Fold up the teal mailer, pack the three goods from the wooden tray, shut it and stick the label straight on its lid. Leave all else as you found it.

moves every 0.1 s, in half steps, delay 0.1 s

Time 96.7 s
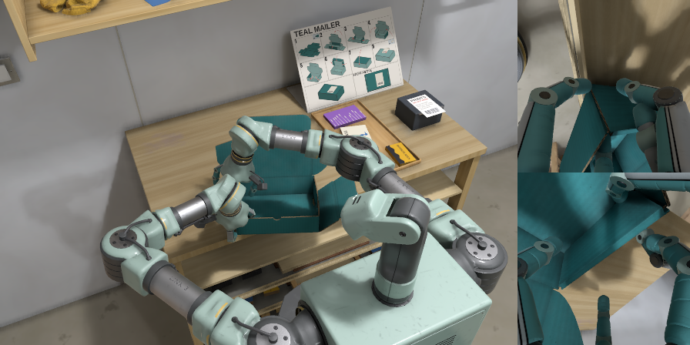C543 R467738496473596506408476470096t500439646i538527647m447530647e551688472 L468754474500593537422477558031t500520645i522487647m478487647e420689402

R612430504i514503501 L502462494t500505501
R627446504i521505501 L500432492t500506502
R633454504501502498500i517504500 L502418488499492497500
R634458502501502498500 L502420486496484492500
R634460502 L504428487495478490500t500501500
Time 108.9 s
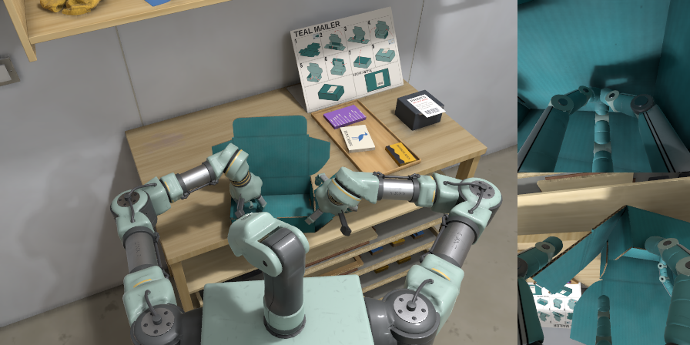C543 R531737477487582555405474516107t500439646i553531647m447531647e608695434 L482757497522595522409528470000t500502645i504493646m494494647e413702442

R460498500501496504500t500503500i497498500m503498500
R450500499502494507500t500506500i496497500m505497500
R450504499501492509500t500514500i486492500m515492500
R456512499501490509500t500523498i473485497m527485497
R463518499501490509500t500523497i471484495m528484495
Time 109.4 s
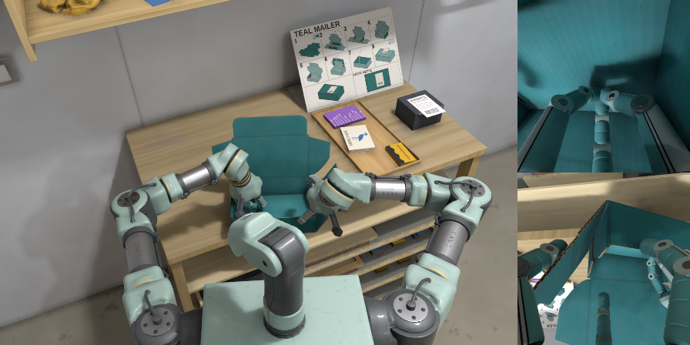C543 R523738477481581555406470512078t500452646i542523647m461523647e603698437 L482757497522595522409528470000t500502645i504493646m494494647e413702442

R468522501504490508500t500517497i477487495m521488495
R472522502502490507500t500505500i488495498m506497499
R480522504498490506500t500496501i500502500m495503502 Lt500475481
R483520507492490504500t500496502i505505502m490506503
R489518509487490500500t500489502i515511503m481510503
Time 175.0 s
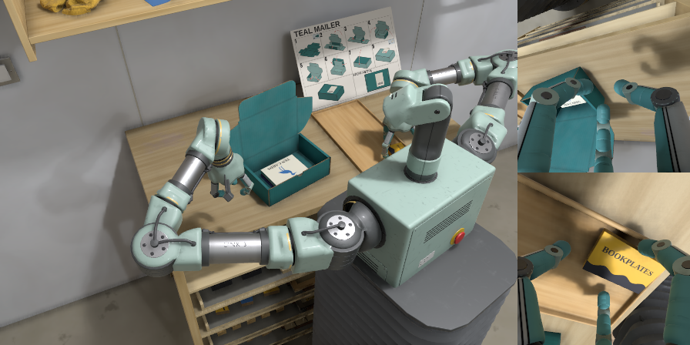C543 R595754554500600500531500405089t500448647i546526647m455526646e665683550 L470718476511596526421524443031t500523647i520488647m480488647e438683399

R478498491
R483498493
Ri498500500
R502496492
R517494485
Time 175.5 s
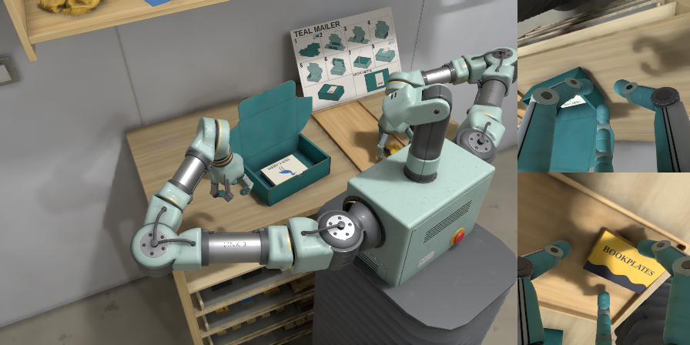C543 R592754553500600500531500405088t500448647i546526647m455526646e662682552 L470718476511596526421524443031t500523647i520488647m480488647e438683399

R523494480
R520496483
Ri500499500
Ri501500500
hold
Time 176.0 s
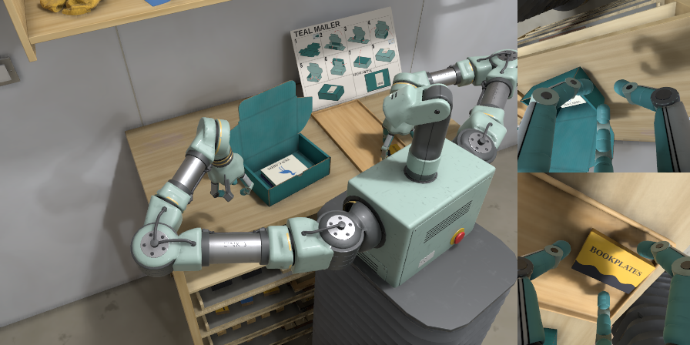C543 R595754550500600500531500405088t500448647i545526647m455526646e665683550 L470718476511596526421524443031t500523647i520488647m480488647e438683399

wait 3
R501496498
hold
hold
R503508499
R503518499t500504500i497498500m504498500
R503518497t500512500i490494500m511494500
Rt500512500i490494500
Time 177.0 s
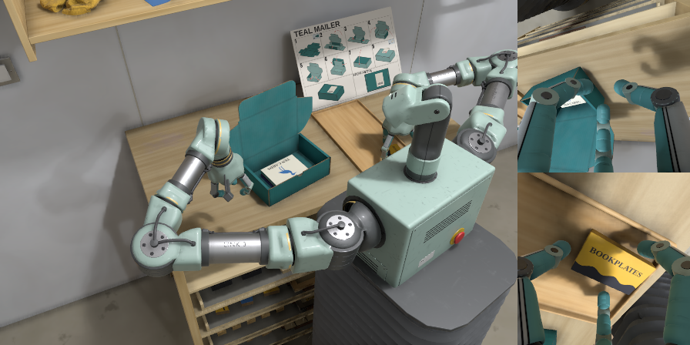C543 R595755550500600500531500405085t500450647i544526647m457525646e665684550 L470718476511596526421524443031t500523647i520488647m480488647e438683399

R503502499t500512500i490494500m510494500
Rt500501500i499499500m501499500
Rt500504499i494496499m506497499
Rt500510497i487493496m512493496
Rt500513496i483491495m516491495
hold
Ri485492496
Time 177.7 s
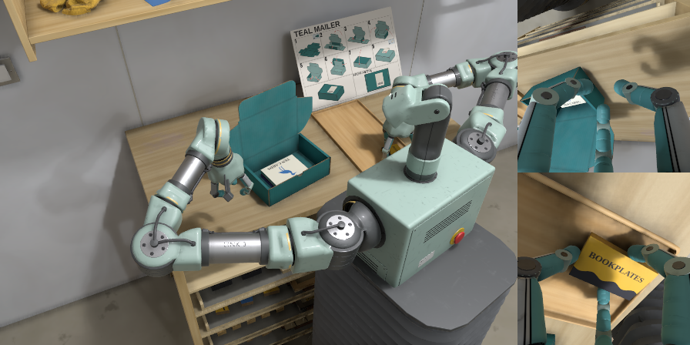C543 R596756550500600500531500405063t500461646i535520646m466519646e665684550 L470718476511596526421524443031t500523647i520488647m480488647e438683399

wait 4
R501498498
hold
R501496498
R501486498
R501468498e501482498
R501436498e502468494
R501410498
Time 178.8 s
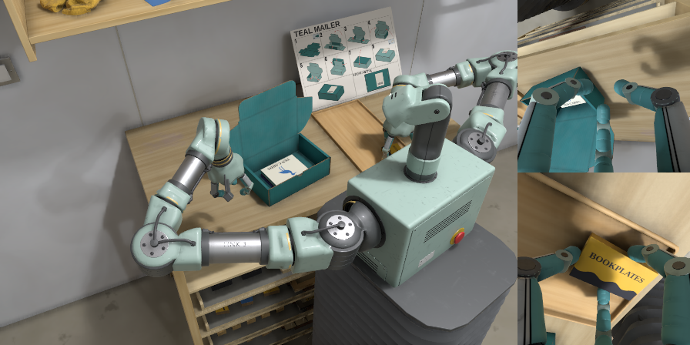C543 R596754550500600500531500405063t500461646i535520646m466519646e665682550 L470718476511596526421524443031t500523647i520488647m480488647e438683399

R501422498
R501450498
Rm516493496
hold
hold
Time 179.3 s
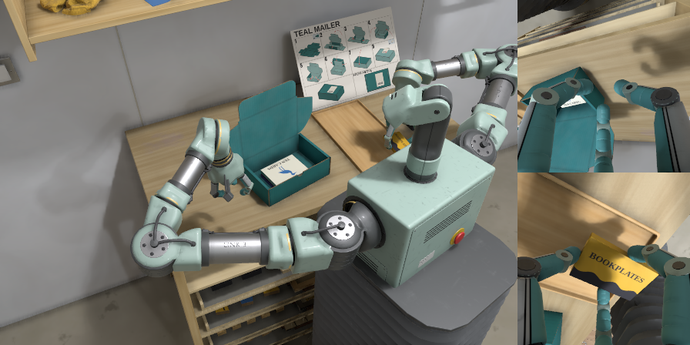C543 R596743550500600500531500405063t500461646i535520646m466519646e666678548 L470718476511596526421524443031t500523647i520488647m480488647e438683399

hold
R493466496500514500500
R481438494500530500500
R454434488500544500500
R426452483500548500500
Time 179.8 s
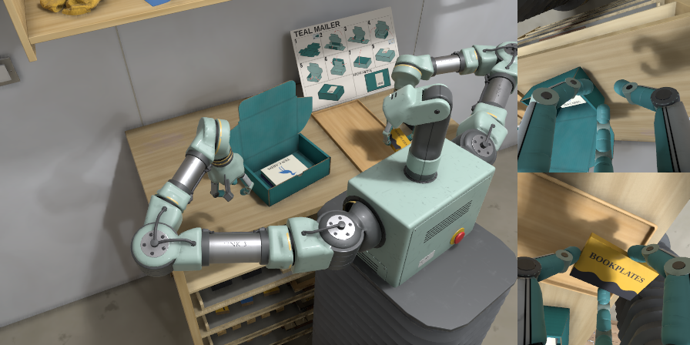C543 R593736550500600500519500402063t500462646i535520646m466519646e663675549 L470718476511596526421524443031t500523647i520488647m480488647e438683399

R404474478500550500500
R392488477500550500500
R388494475500550500500
R388496475500550500500e375482536
R391498474499550502500e374486528
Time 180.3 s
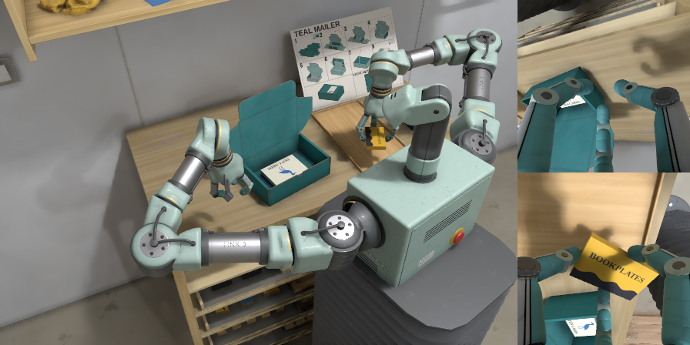C543 R572733546500600500485500401063t500462646i535520646m466519646e641669558 L470718476511596525421524443031t500523647i520488647m480488647e438683399

R391498474499550502500e378486520
R390498476499550502500e378494516
R390498476499550502500
R390498476500550500500
R390498476500550500500
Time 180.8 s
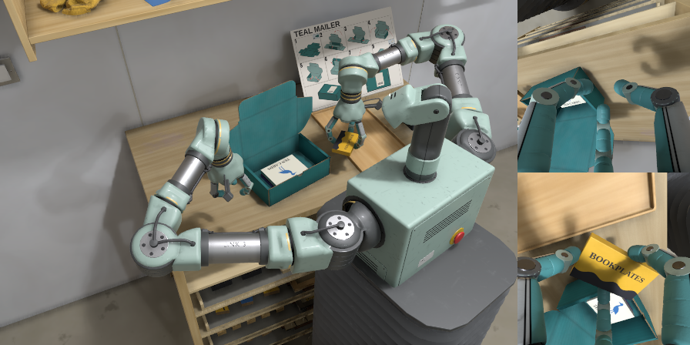C543 R550733541500600500452500412063t500462646i535520646m466519646e617667561 L470718476511596526421524443031t500523647i520488647m480488647e438682399

R392498477500550500500
R392498477499550502500
R392498477499550502500
R390496476501548503500
R392498477501540503500
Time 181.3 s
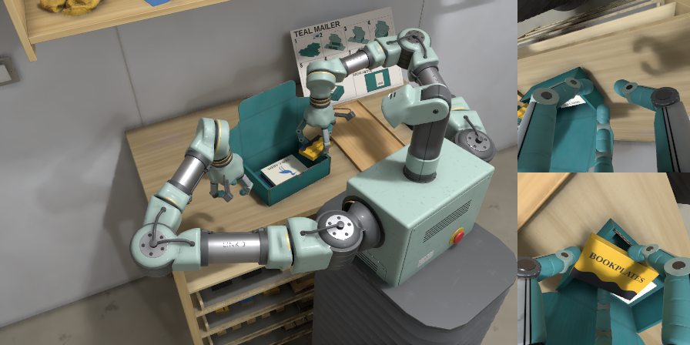C543 R530733537501600500428500431063t500462646i535520646m466519646e599668559 L470718476511596526421524443031t500523647i520488647m480488647e438682399

R394502477501530503500t500510498i484493496m516493496
R408520479
R426542483
R453566489500502500500
R478578495
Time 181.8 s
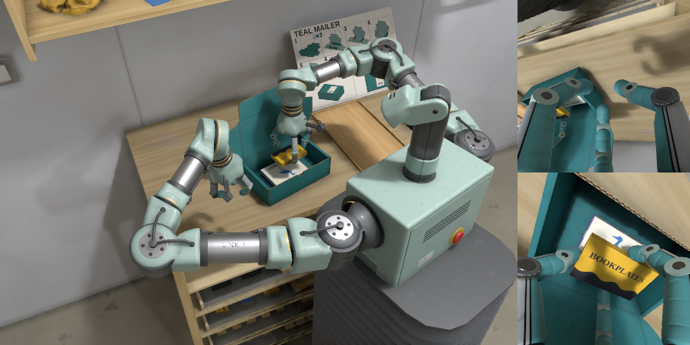C543 R510739533501600500417501444063t500462646i535520646m466520646e577673553 L470718476512596526421525443031t500523647i520488647m480488647e438682399

R494572498
R503558499
R503534499
R503516499
hold
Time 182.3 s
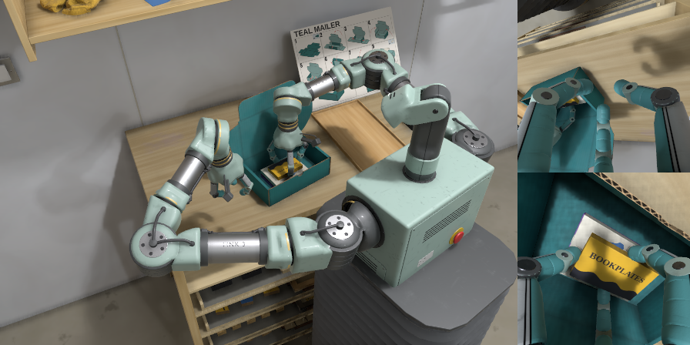C543 R509750533501600500417501444063t500462646i535520646m466520646e575680554 L470718476512596526421525443031t500523647i520488647m480488647e438682399

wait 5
R504498499
hold
hold
Rt500505499i492496498m508497498
Rt500499500i500499500m501500500
Rt500498500i501501500m499501500
Rt500497500i502501500m498501500
Rt500497500i503502500m497502500
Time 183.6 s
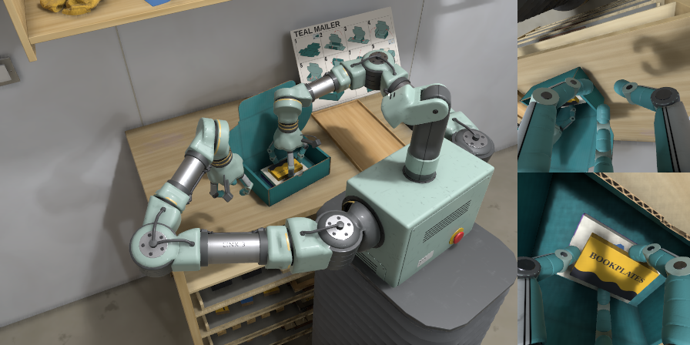C543 R509750533500600500417500444066t500460646i537521646m465520646e575681554 L470718476512596526421525443031t500523647i520488647m480488647e438682399

Rt500494500i505503500m495503500
Ri504502500
Ri502501500
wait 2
Rt500499501m499500501
hold
R502482501
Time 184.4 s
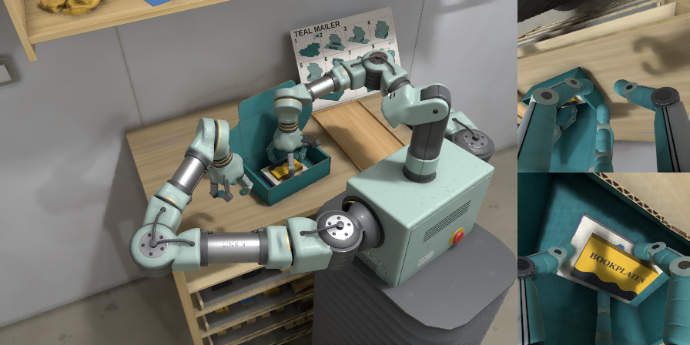C543 R509750533501600500417501444078t500453647i541523646m459523647e575681554 L470718476512596526421525443031t500523647i520488647m480488647e438682399

R502454501
R502428501
R504412499
R504422499
R504448499
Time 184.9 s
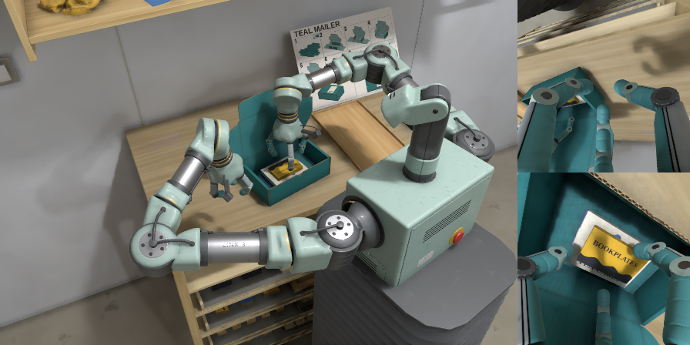C543 R509738533500600500417500444079t500453647i541523646m459523647e576673553 L470718476512596526421525443031t500523647i520488647m480488647e438682399

R503474499
hold
hold
hold
hold
R527484508488510505500t500509500i493496501m508496500 L501492509496494486500
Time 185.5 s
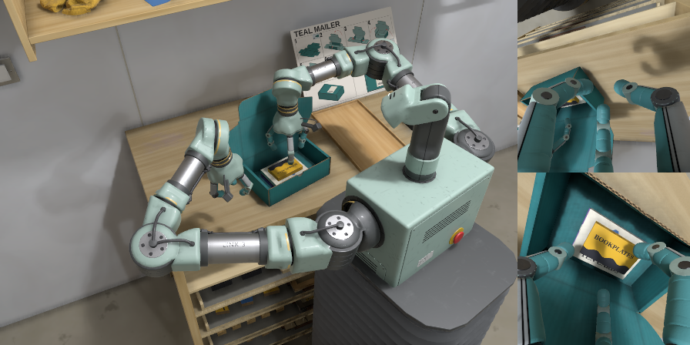C543 R509735533501600500417501444079t500453647i541523646m459523647e576671552 L470718476512596526421525443031t500523647i520488647m480488647e438682399

R547472519475518507500t500512500i490494501m511494500 L501490517491486474500
R566464529464526508500t500512499i490494500m511494499 L500486527489480463500
R572460531460528508500t500513500i489494500m511494500 L501486530487478460500
R574458532458530508500t500513500i489494500m511494500 L501484530488478458500
R573458529458530508500t500511500i490494500m510494500 L500484527488476458500
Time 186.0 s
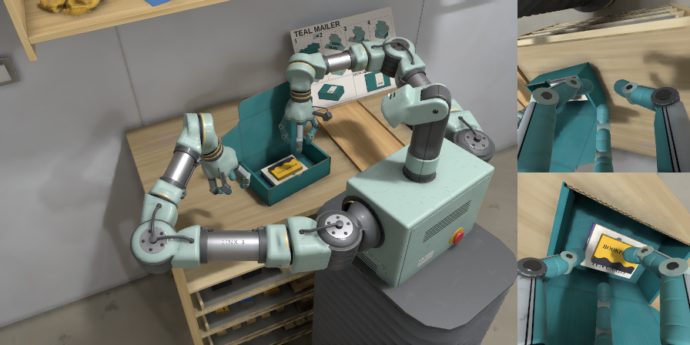C543 R519729537494598479410486459045t500471647i527516647m473515647e593675559 L470716480530593521435536433031t500523647i520488647m480488647e437684403

R573458529458530508500t500504498i494496498m506497498 L500484527488476458500
R575458530460530508500t500502500i497498500m503498500 L500486527488476458500
R575460530460530508500t500504499i495497498m505497498 L499486529488478458500
R575460530458530508500t500509497i490494496m510494496 L499486529488478457500
R575460530458530508500t500501499i497499499m502499499 L497484530488478457500
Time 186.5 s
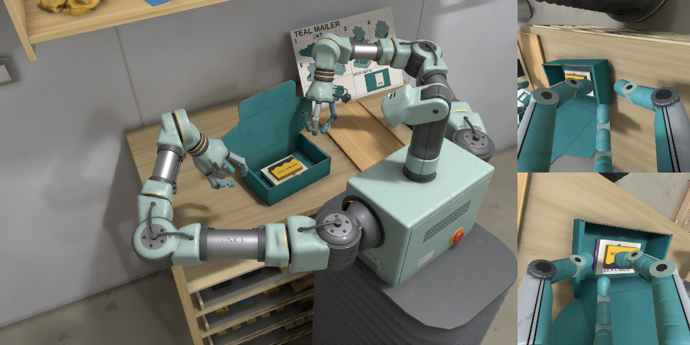C543 R533721543482587455405473485024t500480645i517510645m483510645e613681564 L470713486553583520459545421031t500523647i520488647m480488647e437688408

R575460530458530508500t500497502i503502502m497502502 L497484530488476457500
R571460528460528508500i505503503 L495484530488476458500
R566460529458528508500 L494484532488478458500
R557460533458528508500t500499500 L490482532488478458500
R546462535458530508500 L487480534488478458500
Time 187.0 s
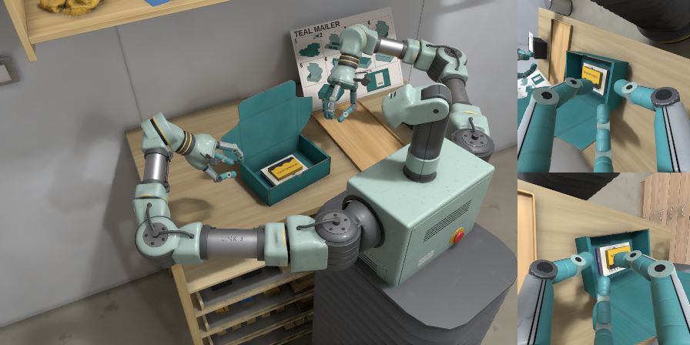C543 R546713548467570437406467513029t500477647i519511647m480511647e631687563 L469710493571566524486546412031t500523647i520488647m480488647e437692412

R530462539460530508500 L487480536488476458500
R519464540460530508500 L484478537488476458500
R505464544459530510500 L480476538488476457500
R496466545459530510500 L477472541488478457500
R485466548458530508500 L472470544488478457500
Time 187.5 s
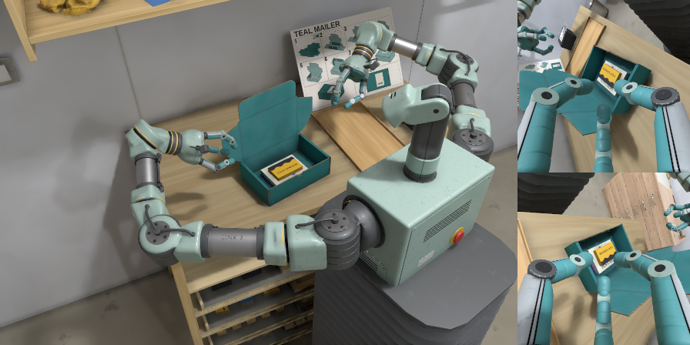C543 R549706556451551429413469538030t500477647i519511647m480512647e637691562 L466706500582548531511540409031t500523647i520488647m480488647e437696415

R478466550458530508500 L469468545488478458500
R472466550458530508500 L467468546488476458500
R470466549460530508500 L467466546488476458500
R469466547460530508500 L470466549488476457500
R463466543459530510500 L476466551488476457500
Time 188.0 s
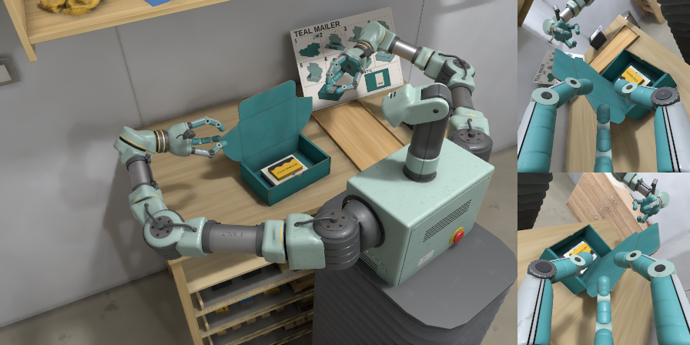C543 R543699566434527430425480563030t500477647i519511647m480512647e636695562 L460699510588526541535525410031t500523647i520488647m480488647e438699422

R454470534459530510500 L486470557487476456500
R443474522460530508500 L503474564488478458500
R421486492462528507500 L538486573489480463500
R408494467468522507500e479524502 L567496573491484468500
R423500463477516505500e480514502 L562500555494488479500
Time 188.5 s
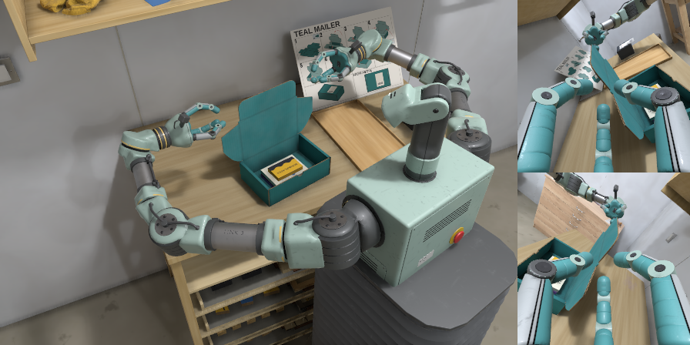C543 R529694570420504441441497580030t500477647i519511647m480512647e633702563 L462694524584504553553504415031t500523647i520488647m480488647e440706429

Re485510502 L539498529
L516496509499496496500
hold
hold
hold
